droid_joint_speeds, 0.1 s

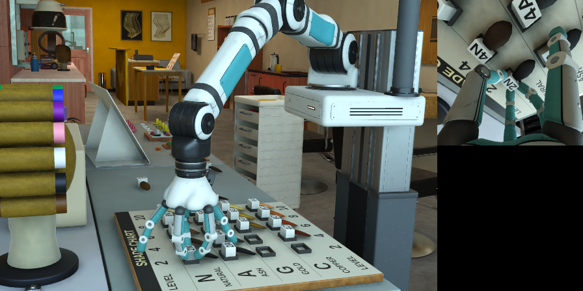R joints -45 68 61 0 50 -48, 539 488 42, 0 0 -100, -7 100 0, 27, tips 0 -22 145, 96 -31 142, 13 18 145, -12 17 145, -90 -29 145. Torso joints 835. Base. Camera 684 1478 433, -19 -96 -18, -98 19 2

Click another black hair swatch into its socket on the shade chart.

[0.01, -0.01, 0.00, 0.00, 0.01, -0.01, 0.83, 0.000, -0.046, 0.015, 0.000, 0.000, 0.000, 0.020, 0.035, 0.015, -0.021, 0.036, 0.016, 0.000, 0.000, 0.000, 0.000, 0.000, 0.000, 0.00]
